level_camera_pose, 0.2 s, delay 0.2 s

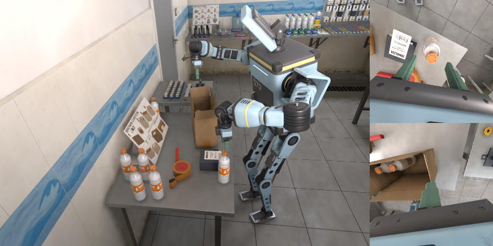R 43 669 1550, 2 98 -17, -12 17 98, 0. L 153 783 939, 4 100 0, 7 0 -100, 65. Base. Camera 1044, -4 56 83, 100 7 0
R511667637502598483488517598000 L538696485504600500507500400065 B500500500

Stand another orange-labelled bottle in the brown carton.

L537703484504600500506500400065
